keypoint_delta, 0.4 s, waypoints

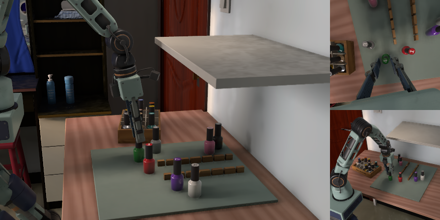R -80 436 1162, 17 98 5, 29 0 -96, 35. Base. Camera 536, 0 30 95, 100 0 0

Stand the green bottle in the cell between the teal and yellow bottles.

R501505500500501499500501499 B500500500
